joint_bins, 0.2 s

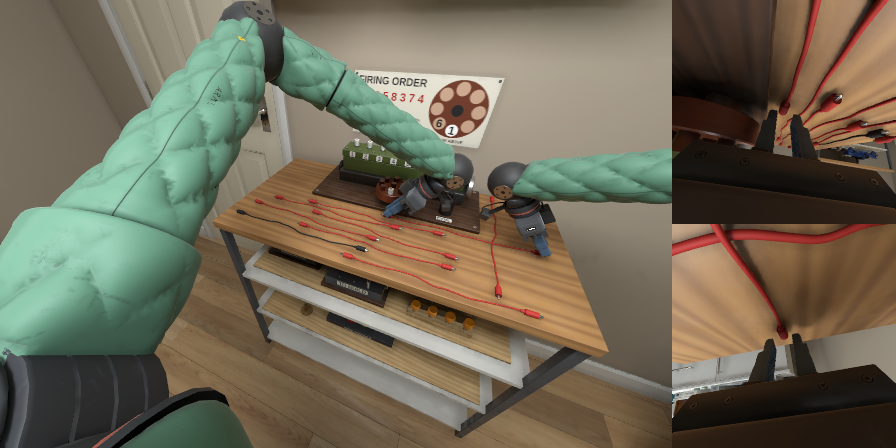R joints 112 34 -125 106 85 -102 -24, 752 -265 869, 0 -66 -76, 100 1 -1, 24. L joints 115 19 -128 102 97 -97 -18, 749 130 869, -1 66 -75, -100 0 1, 20. Torso joints 535. Base. Camera 142 34 1305, 70 32 -64, 41 -91 -1

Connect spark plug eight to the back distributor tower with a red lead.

127 127 127 128 127 129 129 56 127 128 128 128 127 129 130 46 128 128 128 128
